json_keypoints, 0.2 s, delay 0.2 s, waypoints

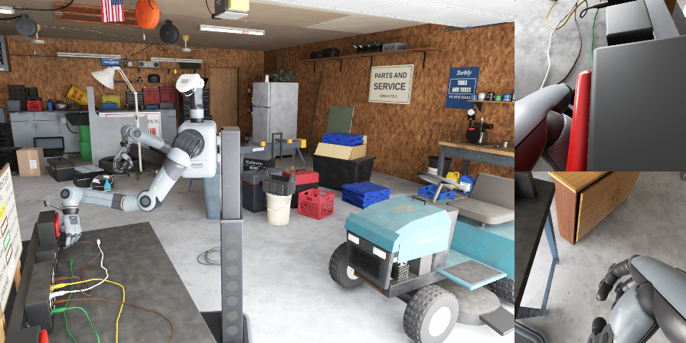R 469 -256 1127, -41 21 -89, 91 -1 -42, 11, tips 17 27 107, 26 65 109, 6 44 75, -13 40 67. L 610 266 924, 43 -4 -90, 67 -65 35, 0, tips 12 -38 107, 25 -56 110, 6 -45 64, -14 -42 57. Base. Camera -85 1728 1597, -9 -97 -24, -100 9 1
{"right": {"points": [518.3, -280.9, 1233.3, 454.9, -255.4, 1133.5, 482.7, -255.7, 1120.5], "thumb": [16.9, 27.4, 107.2], "index": [25.6, 65.3, 109.4], "middle": [5.6, 43.9, 74.7], "ring": [-13.1, 40.5, 66.5]}, "left": {"points": [558.1, 270.4, 1032.4, 616.8, 259.4, 927.9, 603.4, 272.5, 920.9], "thumb": [12.2, -37.6, 106.5], "index": [24.8, -56.3, 110.0], "middle": [5.6, -44.6, 63.6], "ring": [-13.5, -42.5, 56.6]}, "base": [0.0, 0.0, 0.000]}

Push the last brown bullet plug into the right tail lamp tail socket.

{"right": {"points": [520.4, -280.4, 1232.7, 456.9, -254.9, 1132.9, 484.6, -255.2, 1119.9], "thumb": [16.3, 27.4, 107.3], "middle": [5.6, 44.1, 74.6], "ring": [-13.2, 40.5, 66.4]}, "left": {"points": [555.2, 269.5, 1033.5, 615.3, 258.9, 929.7, 601.7, 272.5, 922.5], "thumb": [12.2, -36.5, 106.6], "index": [24.8, -57.5, 110.0], "middle": [5.6, -44.2, 63.7], "ring": [-13.3, -42.1, 56.5]}, "base": [0.3, 0.0, -0.001]}
